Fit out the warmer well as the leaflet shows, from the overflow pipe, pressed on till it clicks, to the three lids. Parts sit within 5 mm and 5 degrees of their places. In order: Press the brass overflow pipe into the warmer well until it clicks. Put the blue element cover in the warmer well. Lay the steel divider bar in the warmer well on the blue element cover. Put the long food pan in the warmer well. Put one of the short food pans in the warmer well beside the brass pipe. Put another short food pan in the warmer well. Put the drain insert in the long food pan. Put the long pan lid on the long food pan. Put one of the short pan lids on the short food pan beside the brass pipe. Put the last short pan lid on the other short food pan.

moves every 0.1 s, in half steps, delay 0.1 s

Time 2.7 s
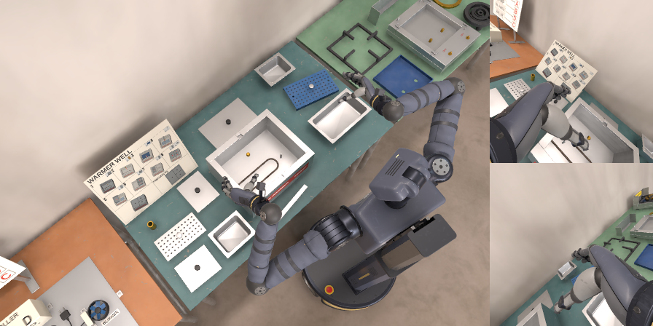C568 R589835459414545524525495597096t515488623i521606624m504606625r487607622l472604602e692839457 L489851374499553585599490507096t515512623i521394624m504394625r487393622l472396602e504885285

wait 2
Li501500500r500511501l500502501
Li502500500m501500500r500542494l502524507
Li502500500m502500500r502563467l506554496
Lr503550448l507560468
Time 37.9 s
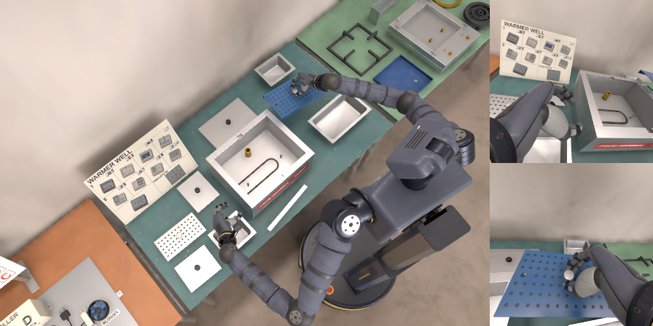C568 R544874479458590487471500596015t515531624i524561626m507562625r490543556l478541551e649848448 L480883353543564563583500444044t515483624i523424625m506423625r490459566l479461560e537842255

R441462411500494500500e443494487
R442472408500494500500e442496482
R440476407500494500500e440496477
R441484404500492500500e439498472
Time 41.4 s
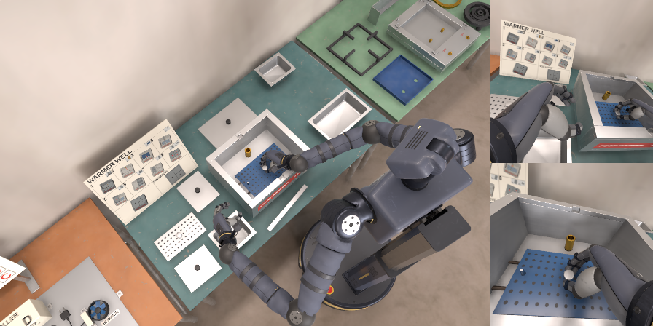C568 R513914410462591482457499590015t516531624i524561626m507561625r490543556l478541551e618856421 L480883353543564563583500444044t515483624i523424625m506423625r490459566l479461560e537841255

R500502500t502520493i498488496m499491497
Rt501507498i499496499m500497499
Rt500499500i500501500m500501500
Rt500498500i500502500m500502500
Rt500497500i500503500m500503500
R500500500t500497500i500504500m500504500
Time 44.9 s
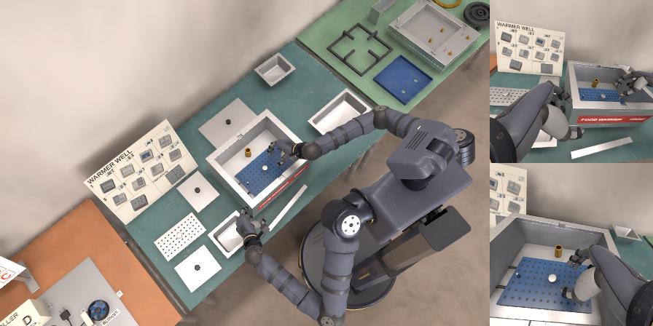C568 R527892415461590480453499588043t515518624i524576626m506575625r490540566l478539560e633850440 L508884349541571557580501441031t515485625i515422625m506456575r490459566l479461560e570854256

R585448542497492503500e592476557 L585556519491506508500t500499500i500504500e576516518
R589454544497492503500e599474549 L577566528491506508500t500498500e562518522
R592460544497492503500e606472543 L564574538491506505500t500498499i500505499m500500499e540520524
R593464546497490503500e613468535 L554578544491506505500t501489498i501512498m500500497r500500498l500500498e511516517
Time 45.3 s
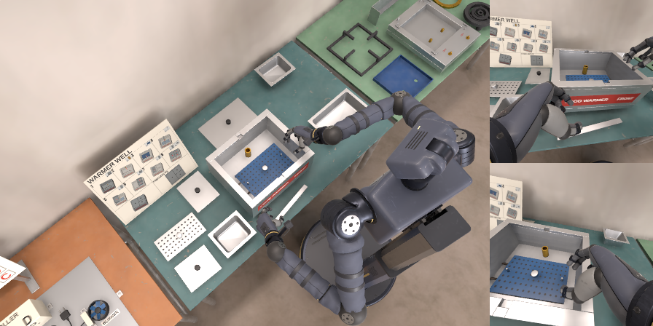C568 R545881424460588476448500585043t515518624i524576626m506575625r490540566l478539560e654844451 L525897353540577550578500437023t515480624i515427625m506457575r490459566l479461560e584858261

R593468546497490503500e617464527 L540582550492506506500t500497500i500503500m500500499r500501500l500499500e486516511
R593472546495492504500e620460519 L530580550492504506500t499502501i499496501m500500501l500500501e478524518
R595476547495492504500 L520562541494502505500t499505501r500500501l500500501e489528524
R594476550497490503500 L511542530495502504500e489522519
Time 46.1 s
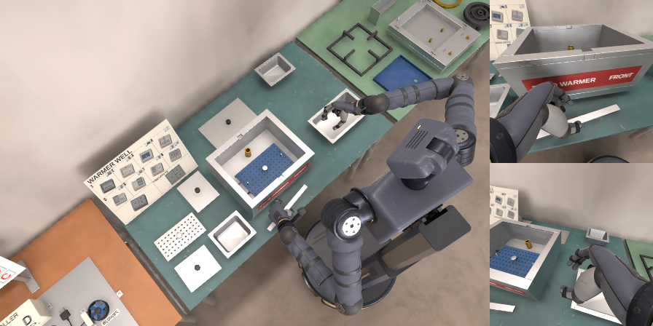C568 R585870444459585467438500578043t515518624i524576626m506575625r490540566l478539560e704825450 L534918366538582543575500434021t515479624i515428626m506457574r490460566l479461560e580864266

R597484550497492503500 L502500499
R594486550497492503500
R593486551495492504500
R588488545495492504500
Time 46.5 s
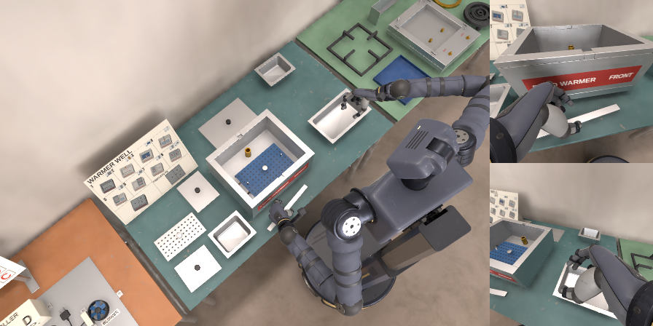C568 R606867455459583463433500574043t515518624i524576626m506575625r490540566l478539560e722814439 L534918366538582543575500434021t515479624i515428626m506457574r490460566l479461560e580864266

R567490536497492503500
R544494523
R523498512500496500500
R508500504
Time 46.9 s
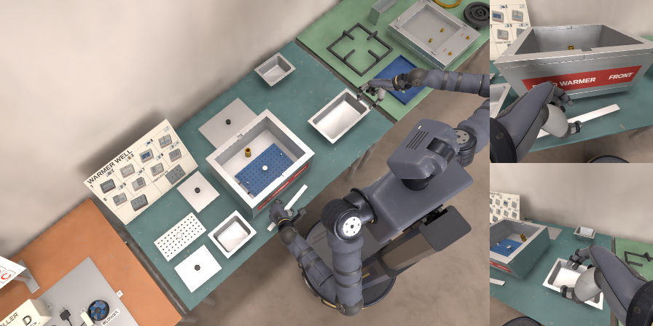C568 R619865461459582460430500572043t515518624i524576626m506575625r490540566l478539560e729810433 L534918366538582543575500434021t515479624i515428626m506457574r490460566l479461560e580864266

R503500500
hold
hold
hold
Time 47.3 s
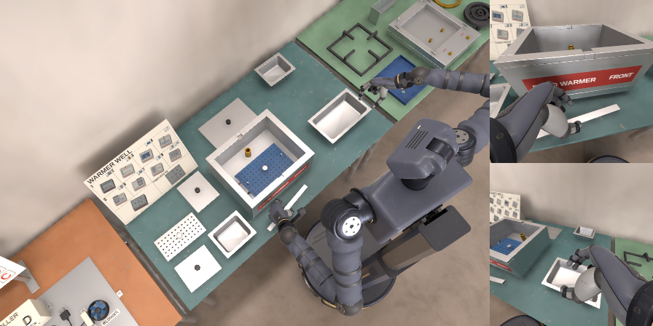C568 R620865462459582460430500571043t515518624i524576626m506575625r490540566l478539560e729810433 L534918366538582543575500434021t515479624i515428626m506457574r490460566l479461560e580864266

hold
hold
R497502500
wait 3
L503518503
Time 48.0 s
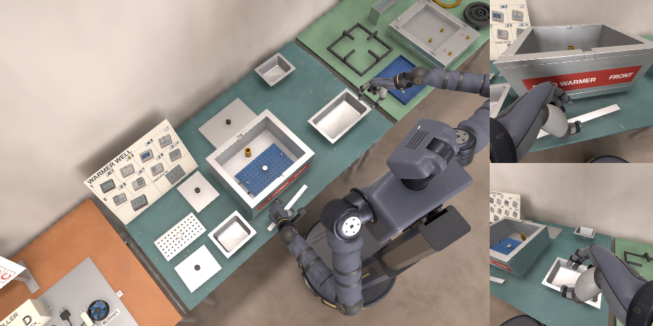C568 R619865462459582460430500571043t515518624i524576626m506575625r490540566l478539560e729810433 L534918366538582543575500434021t515479624i515428626m506457574r490460566l479461560e580864266

L505538509
L507552512
L506554511503498500500t500495500i500505500
L506548508t500494500i500506500
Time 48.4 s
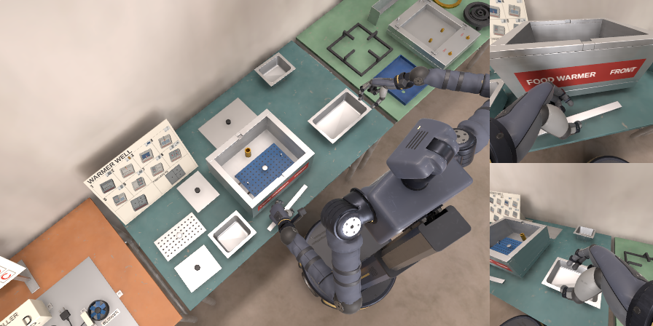C568 R619865462459582460430500571043t515518624i524576626m506575625r490540566l478539560e729810433 L535926368538582543575500434021t515479624i515428626m506457574r490460566l479461560e579867269

L504534502500500500500i500506500
L501518502t500495500i500506500
Lt500496500i500506500
Lt499496500i500506500
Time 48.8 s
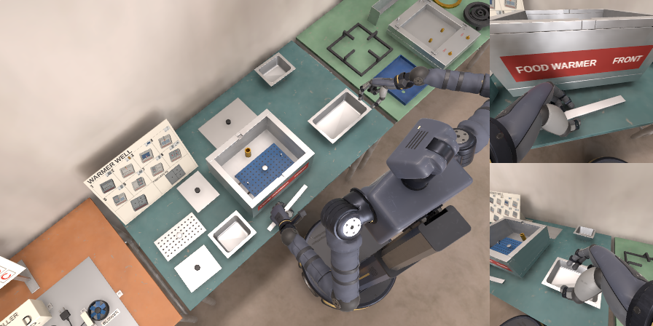C568 R619865462459582460430500571043t515518624i524576626m506575625r490540566l478539560e729810433 L536932369538581544576500435011t516472625i515435626m506457574r490460566l479461560e578868270

Lt499495500i501507500
Lt499500500
Lt500495498i501506498
Lt500490497i501509496m500500497r500500497l500500498
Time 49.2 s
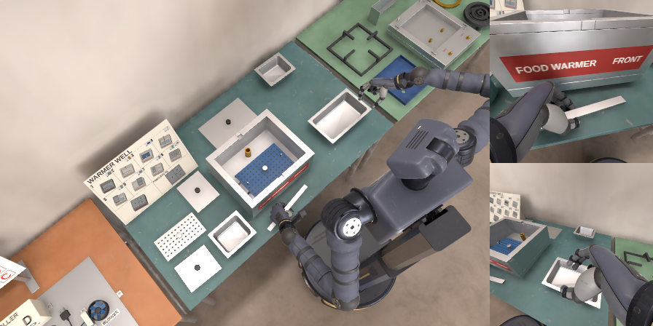C568 R619865462459582460430500571043t515518624i524576626m506575625r490540566l478539560e729810433 L536932369538582544576500435008t516471625i516440626m506457574r490460566l479461560e578868270

Lt500486496i502512495l501500497
Li502511496m500500497r500500497
Lt500488497m500500497r500500497l501499497
L499498498m500500497r500500497
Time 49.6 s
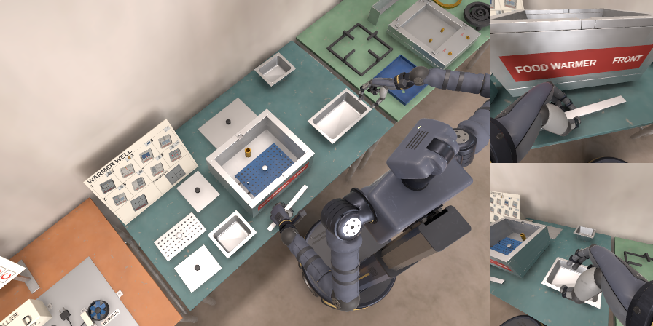C568 R619865462459582460430500571043t515518624i524576626m506575625r490540566l478539560e729810433 L536932369538582544576500435007t516470624i516440625m506456570r490460562l479460556e578868270

L499480498
L499456496t500490497i501509497m500500497r500500497l500500498
L492428483t501493498i500506498m500500497l500500498
L482408468500502500500i500505499m500500497r500499498e495468463
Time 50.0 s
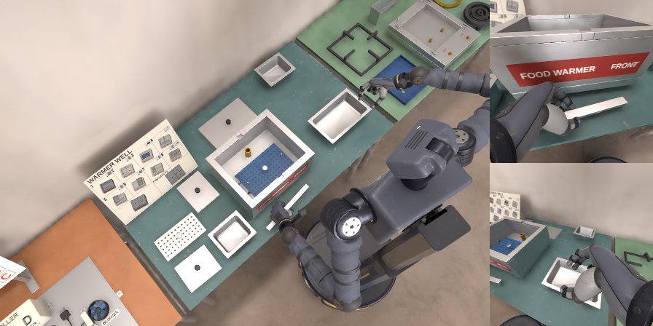C568 R619865462459582460430500571043t515518624i524576626m506575625r490540566l478539560e729810433 L535924367538582544576500435007t515470624i516440625m506456567r490460559l479460553e580865267

L471400464t501492498i501507498m500499498l500499499
L465398466t501491498i501509498
L456400474500498500500t501490498i501510497m500499498r499499499l500499499
L448402480500494500500t501489497i502511496l500499499
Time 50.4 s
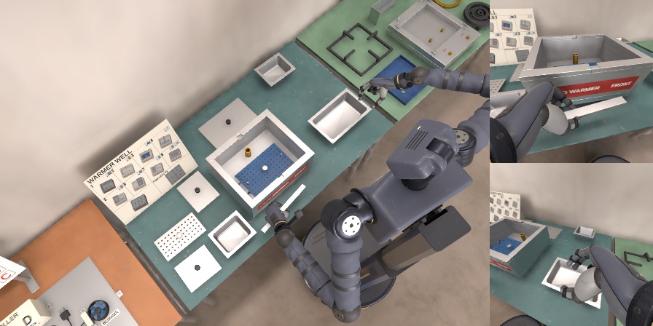C568 R619865462459582460430500571043t515518624i524576626m506575625r490540566l478539560e729811433 L528902360537582544576500435008t516470624i515440626m506455564r490459558l479459552e575858259

L438408491500488500500t501488497i502512496r500499498
L431416504500484500500m500500499l500500499
L426428523502476499500r500499499
L425442537500468500500t502488497
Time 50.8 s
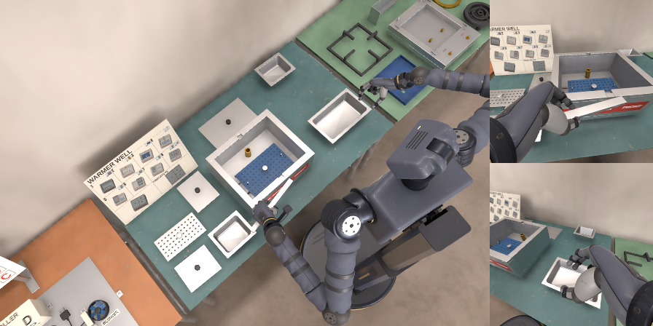C568 R619865462459582460430500571043t515518624i524576626m506575625r490540566l478539560e729811433 L516886360533582547581500442007t515470624i516440626m506455563r490458556l478458551e567857258

L433462551500464500500
L447476558500462500500
L461488560500462500500
L471494559500460500500
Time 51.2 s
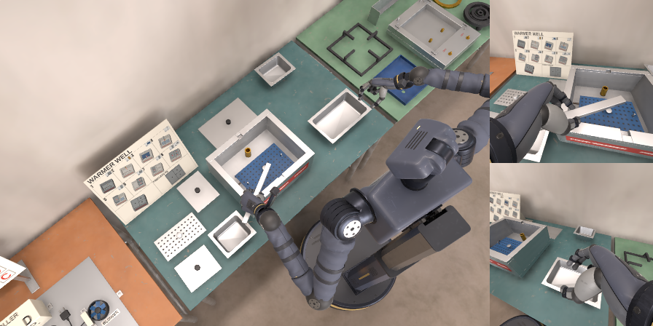C568 R619865462460582460430500571043t515518624i524576626m506575625r490540566l478539560e729811433 L502879371520582554594500465007t516470624i516440626m506455563r490458556l478458551e556868271

L481500559498460501500
L487504560498462501500
L494506559500462500500
L499508560501462502500
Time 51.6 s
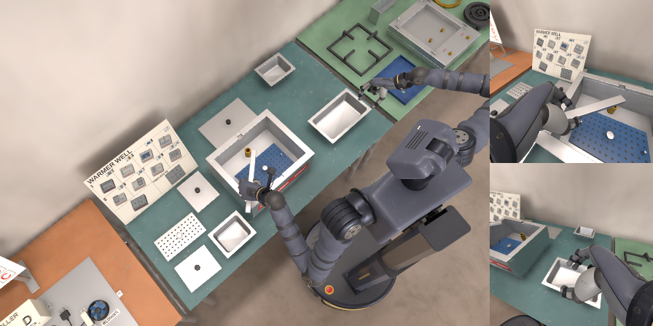C568 R619865462460582460430500571043t515518624i524576626m506575625r490540566l478539560e729811433 L497879384504582557600500493007t516470624i516440626m506455563r490458556l478458551e555880291

L507510559498462501500e513522587
L510512556498462501500e492510570
L513514554500460500500e481506562
L517516553500460500500e476504563
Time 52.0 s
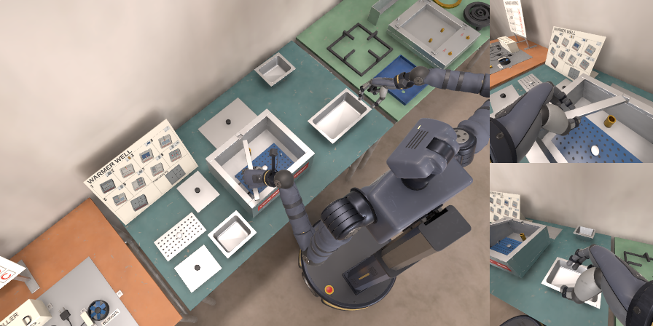C568 R619865462459582460430500571043t515518624i524576626m506575625r490540566l478539560e729810433 L498881396488582556598500522007t516470624i516440626m506455563r490458556l478458551e556885310

L521514552500462500500e476500566
L525514550500462500500e494500572
L531516547500462500500e520500582
L535516546500464500500e535498582
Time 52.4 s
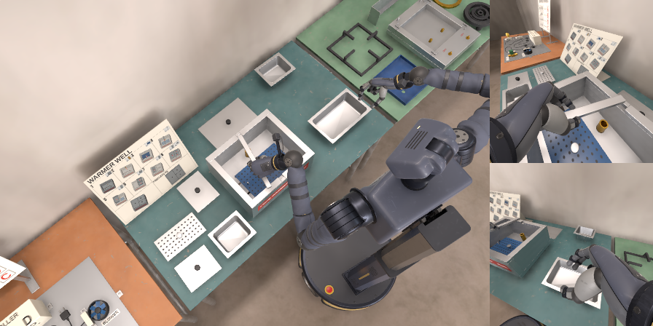C568 R619865462460582460430500571043t515518624i524576626m506575625r490540566l478539560e729810433 L502885407472582550587500549007t516470624i516440626m506455563r490458556l478458551e553885324

L530514537500470500500
L523510525500478500500
L513506513500488500500
hold
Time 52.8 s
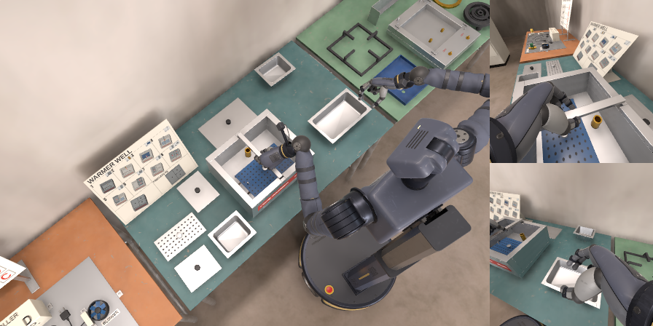C568 R619865462459582460430500571043t515518624i524576626m506575625r490540566l478539560e729810433 L507888414462582543575500566007t516470624i516440626m506455563r490458556l478458551e560885339

L500500500
hold
hold
L500504500499498498500
L500508500
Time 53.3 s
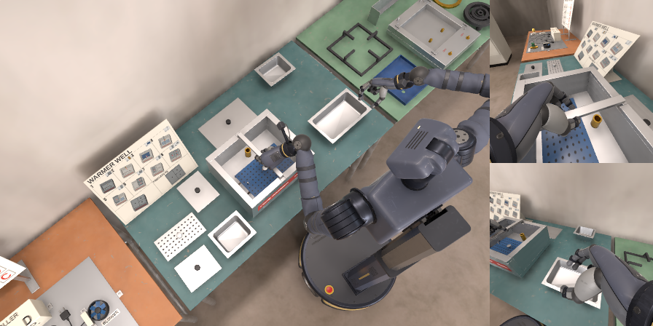C568 R619865462459582460430500571043t515518624i524576626m506575625r490540566l478539560e729810433 L507888414462582543575500566007t516470624i516440626m506455563r490458556l478458551e560885340

L500506500
L499504498
L499506498
L500508500
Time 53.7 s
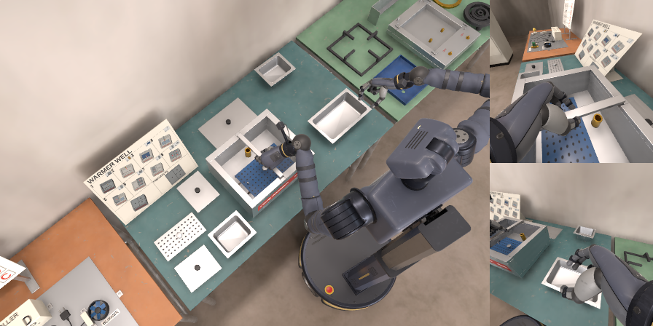C568 R619865462459582460430500571043t515518624i524576626m506575625r490540566l478539560e729810433 L507889414462582542575500566007t516470624i516440626m506455563r490458556l478458551e561885340

L503506500
L504506502
L500508500
L497510497
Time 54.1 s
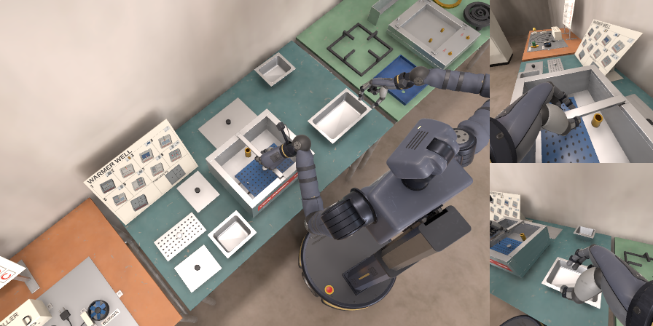C568 R619865462459582460430500571043t515518624i524576626m506575625r490540566l478539560e729810433 L507890414461582543575500567007t517469624i516440626m506455563r490458556l478458551e561885339

L499512498
L500512500
Lt499489497
hold
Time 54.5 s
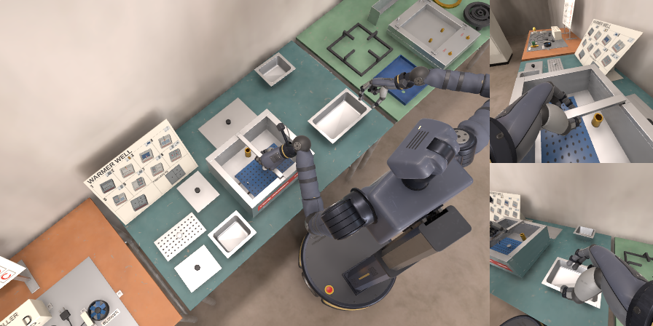C568 R620865462459582460430500571043t515518624i524576626m506575625r490540566l478539560e729810433 L507891414461582543575500567007t518470624i516440626m506455563r490458556l478458551e561885339

hold
L500498500
L500488500
L498488501
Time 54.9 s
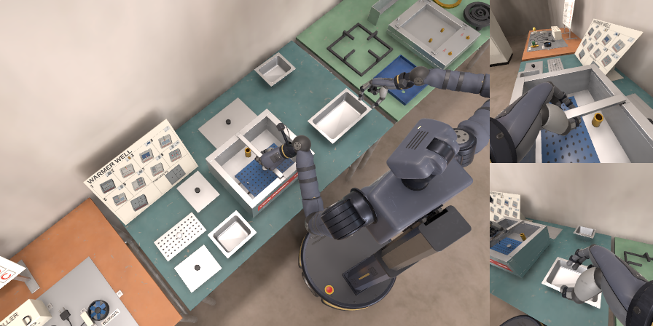C568 R619865462459582460430500571043t515518624i524576626m506575625r490540566l478539560e729810433 L507890414462582543575500566007t517470624i516440626m506455563r490458556l478458551e561885339

L498490501
hold
hold
hold
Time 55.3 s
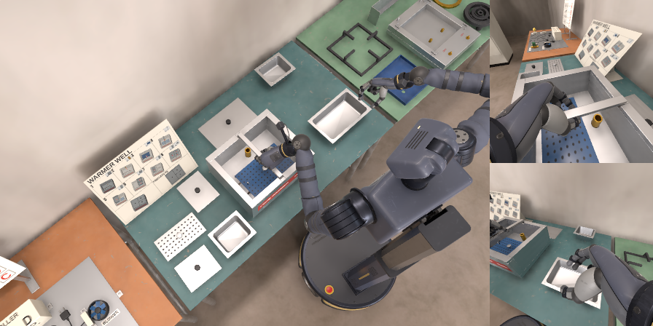C568 R619865462459582460430500571043t515518624i524576626m506575625r490540566l478539560e729810433 L507889414462582543575500566007t517470624i516440626m506455563r490458556l478458551e561885340

L503500500500498500500
L503502500500496503500
hold
L500504500
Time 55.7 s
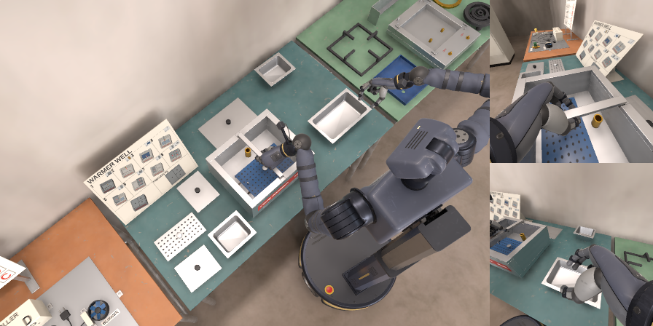C568 R619865462459582460430500571043t515518624i524576626m506575625r490540566l478539560e729810433 L508889415460582542573501568007t517470624i516440626m506455563r490458556l478458551e561885340

L499506498t499488497
L499508498
L500506500
L503504500
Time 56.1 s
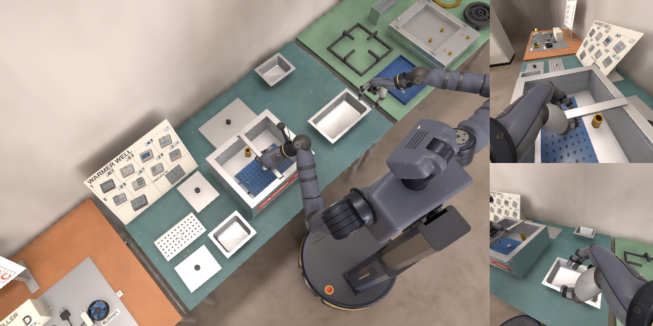C568 R619865462459582460430500571043t515518624i524576626m506575625r490540566l478539560e729810433 L507890414460582542574501568007t515470624i516440626m506455563r490458556l478458551e562885340

L500506500
L497508497
L499510498
L500510500
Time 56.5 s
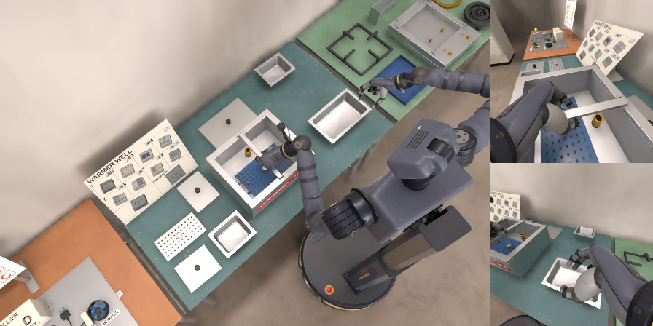C568 R619865462459582460430500571043t515518624i524576626m506575625r490540566l478539560e729810433 L508891414460581542574501568007t516470625i516440626m506455563r490458556l478458551e562885340

L500510500
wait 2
L500504500
L500496500
L498492501e490498503
